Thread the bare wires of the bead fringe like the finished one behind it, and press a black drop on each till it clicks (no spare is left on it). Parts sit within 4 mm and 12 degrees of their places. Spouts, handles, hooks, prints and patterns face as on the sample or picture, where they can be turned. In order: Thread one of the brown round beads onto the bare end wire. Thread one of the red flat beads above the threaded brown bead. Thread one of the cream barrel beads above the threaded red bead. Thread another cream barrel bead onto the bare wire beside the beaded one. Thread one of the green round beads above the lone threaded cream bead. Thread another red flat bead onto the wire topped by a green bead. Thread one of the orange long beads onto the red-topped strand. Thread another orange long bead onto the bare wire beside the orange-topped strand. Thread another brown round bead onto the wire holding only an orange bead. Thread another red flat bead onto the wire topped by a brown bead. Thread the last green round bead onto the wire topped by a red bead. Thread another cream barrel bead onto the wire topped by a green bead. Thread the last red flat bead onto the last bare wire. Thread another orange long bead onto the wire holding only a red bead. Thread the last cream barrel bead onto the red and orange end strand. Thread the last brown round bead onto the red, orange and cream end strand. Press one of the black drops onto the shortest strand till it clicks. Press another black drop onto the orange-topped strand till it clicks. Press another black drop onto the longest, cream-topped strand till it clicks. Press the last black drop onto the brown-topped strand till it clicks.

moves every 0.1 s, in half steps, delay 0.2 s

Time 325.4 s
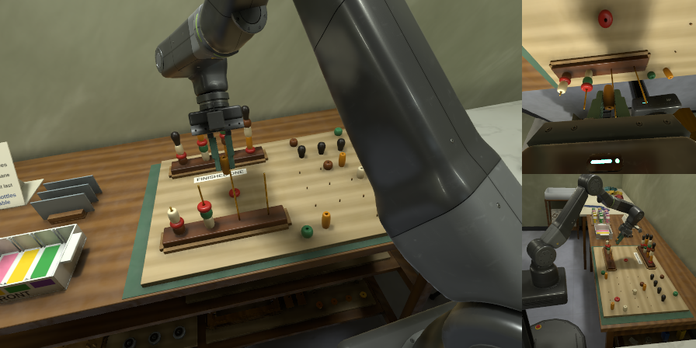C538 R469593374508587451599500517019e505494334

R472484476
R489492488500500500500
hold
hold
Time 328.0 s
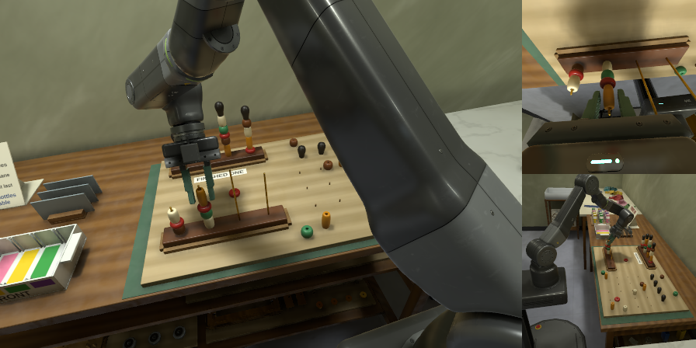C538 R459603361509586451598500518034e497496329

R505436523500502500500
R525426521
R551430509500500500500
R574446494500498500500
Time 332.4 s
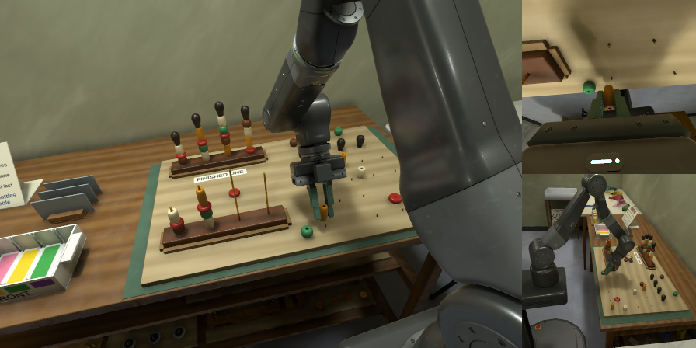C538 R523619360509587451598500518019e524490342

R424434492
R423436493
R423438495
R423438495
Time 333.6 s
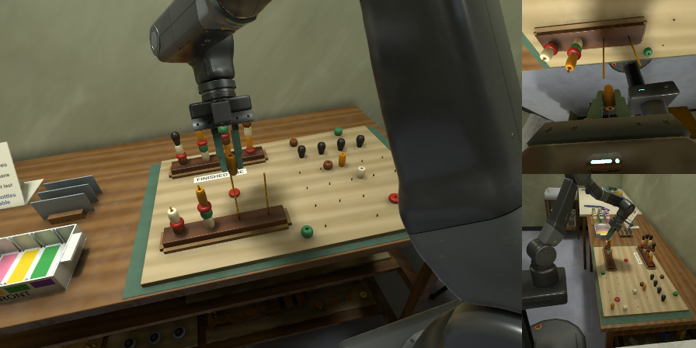C538 R478582359509587451598500518019e514481321

hold
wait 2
R500500510
R499502521
R499504521
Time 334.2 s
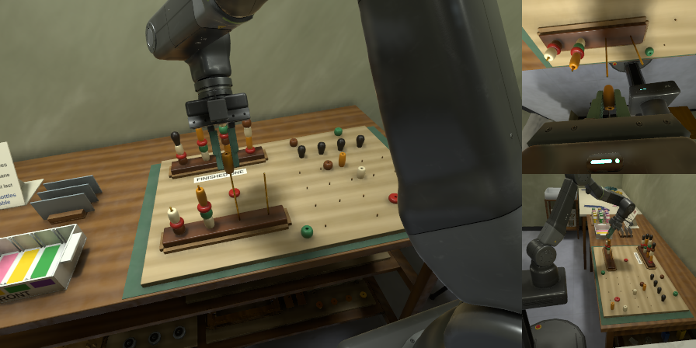C538 R477581360509587451598500518019e514481321

R499506513
R501508504
R502512500
R502520500
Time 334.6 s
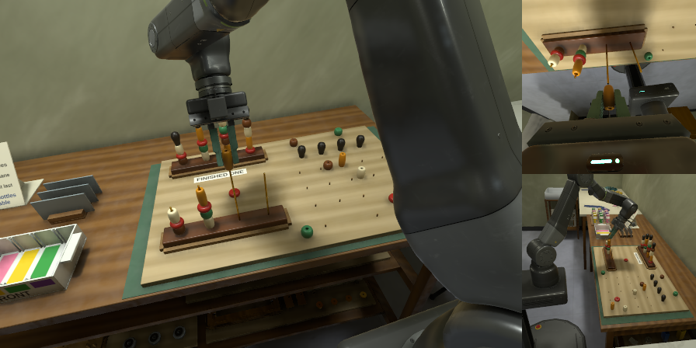C538 R476582364509587451598500518019e512483324

R502532500
R502558500
R502582498
R502594498
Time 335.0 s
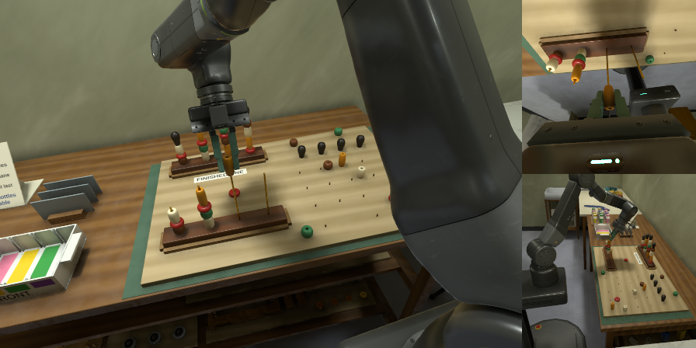C538 R476587364509587451598500518019e511485326

R503596497
R502596500502502502500
R502590500
R502558500
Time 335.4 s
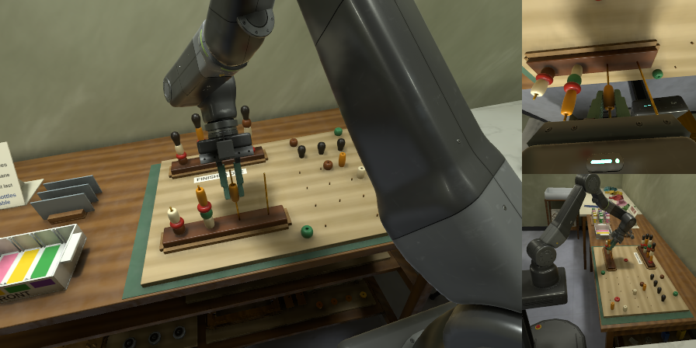C538 R476607364509586451598500518019e504493333

R502524498500500500512
R502504498
R502500500
hold
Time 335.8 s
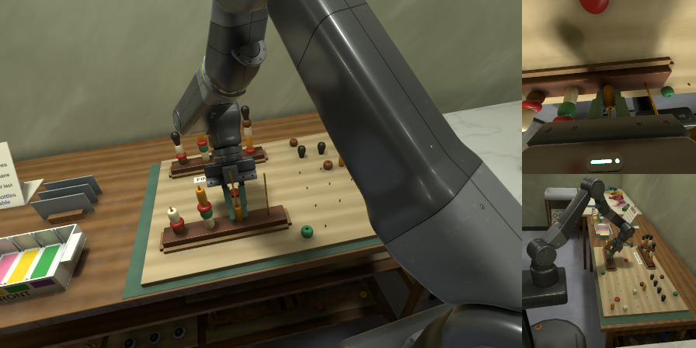C538 R476620364509587451599500517019e500500338

hold
hold
R500492502500500502511
R500480510
R502470528500504500500
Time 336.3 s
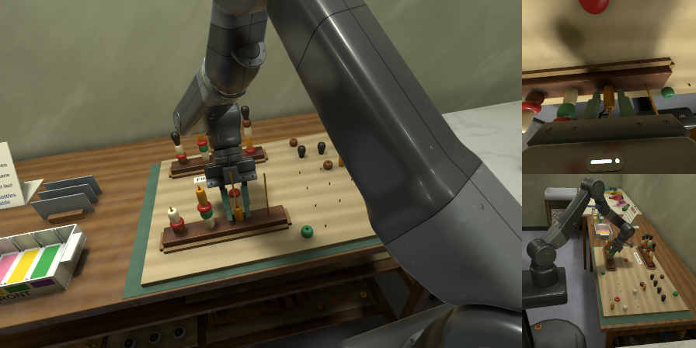C538 R476621364509587451599500517031e500500338

R506466552500510500500
R515470575500518500500
R529478586500524500500
R541488589500528500500
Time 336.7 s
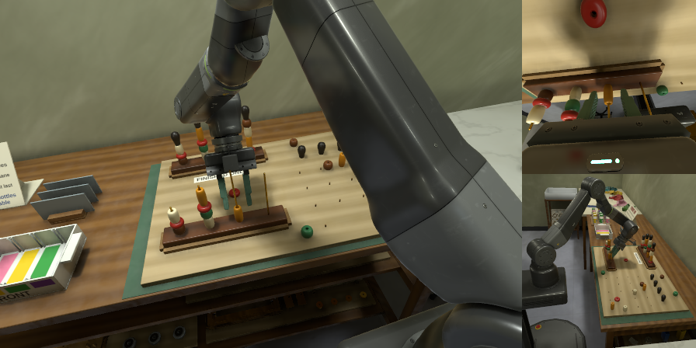C538 R476615371506587451599501514042e503500339

R545494590500530500500
R547496590500530500500
R549496589502530500500
R548498588502530500500
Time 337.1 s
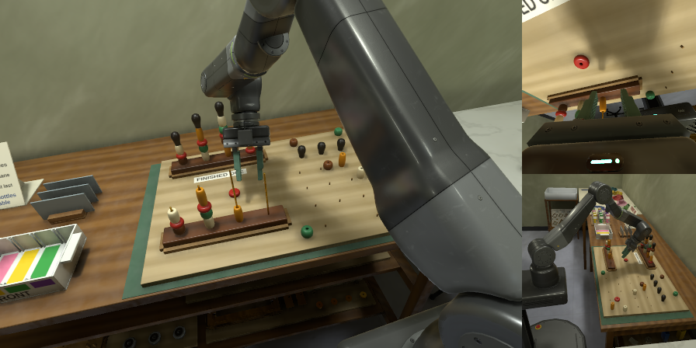C538 R484612390496587450600500493042e510504350

R548500588500528500500
R547500590500528500500
R547500590502528500500
R547500590502528500500
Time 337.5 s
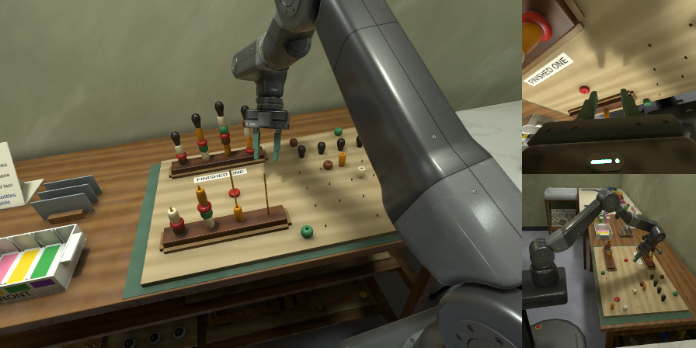C538 R494612410486587452596500471042e519512360

R547502590500530502500
R547504590500530502500
R547508590500528500500
R540516579502524500500
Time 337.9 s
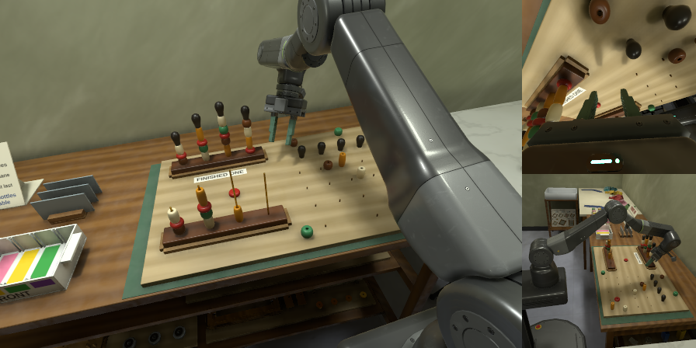C538 R504612430475587457587500451042e528523371

R532528562502520500500
R521532540500514500500
R510530518
R503520503502502500500
